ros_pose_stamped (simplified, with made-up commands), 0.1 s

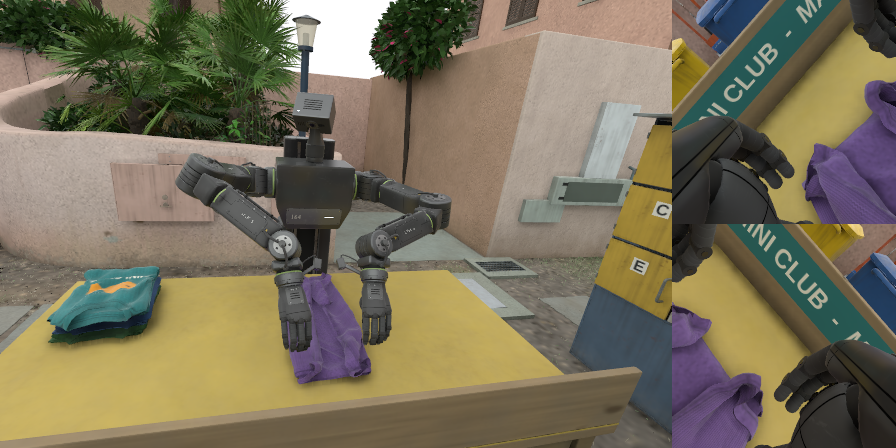R 633 -88 858, 2 0 -100, 98 17 2, 36, tips 13 15 104, 18 64 105, 3 63 105, -10 64 102, -23 65 92. L 632 64 858, 1 0 -100, -99 17 -1, 35, tips 13 -15 104, 18 -63 105, 3 -63 105, -11 -64 102, -23 -65 92. Base. Camera 1220 -166 1329, -92 22 -32, 21 98 7
right_pose: {position: {x: 0.6334, y: -0.0878, z: 0.8576}, orientation: {x: 0.643, y: 0.766, z: 0.005, w: 0.006}}
right_gripper: {position: 0.0360}
right_thumb: {thumb_x: 0.0128, thumb_y: 0.0149, thumb_z: 0.1044}
right_index: {index_x: 0.0175, index_y: 0.0637, index_z: 0.1049}
right_middle: {middle_x: 0.0034, middle_y: 0.0633, middle_z: 0.1054}
right_ring: {ring_x: -0.0102, ring_y: 0.0637, ring_z: 0.1021}
right_little: {little_x: -0.0232, little_y: 0.0652, little_z: 0.0916}
left_pose: {position: {x: 0.6323, y: 0.0644, z: 0.8578}, orientation: {x: -0.644, y: 0.765, z: -0.004, w: 0.006}}
left_gripper: {position: 0.0354}
left_thumb: {thumb_x: 0.0128, thumb_y: -0.0151, thumb_z: 0.1044}
left_index: {index_x: 0.0175, index_y: -0.0632, index_z: 0.1052}
left_middle: {middle_x: 0.0034, middle_y: -0.0629, middle_z: 0.1050}
left_ring: {ring_x: -0.0108, ring_y: -0.0638, ring_z: 0.1024}
left_little: {little_x: -0.0234, little_y: -0.0655, little_z: 0.0915}
base: {forward: 0.0000, left: 0.0000, turn_left: 0.000}

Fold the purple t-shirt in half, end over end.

right_pose: {position: {x: 0.6410, y: -0.0861, z: 0.8515}, orientation: {x: 0.643, y: 0.766, z: 0.003, w: 0.005}}
right_gripper: {position: 0.0359}
right_thumb: {thumb_x: 0.0128, thumb_y: 0.0150, thumb_z: 0.1044}
right_index: {index_x: 0.0175, index_y: 0.0636, index_z: 0.1049}
right_middle: {middle_x: 0.0034, middle_y: 0.0640, middle_z: 0.1052}
right_little: {little_x: -0.0231, little_y: 0.0652, little_z: 0.0915}
left_pose: {position: {x: 0.6396, y: 0.0635, z: 0.8513}, orientation: {x: -0.644, y: 0.765, z: -0.002, w: 0.002}}
left_gripper: {position: 0.0352}
left_thumb: {thumb_x: 0.0127, thumb_y: -0.0152, thumb_z: 0.1044}
left_index: {index_x: 0.0175, index_y: -0.0631, index_z: 0.1052}
left_middle: {middle_x: 0.0034, middle_y: -0.0628, middle_z: 0.1050}
left_ring: {ring_x: -0.0108, ring_y: -0.0639, ring_z: 0.1024}
base: {forward: -0.0001, left: -0.0001, turn_left: 0.000}
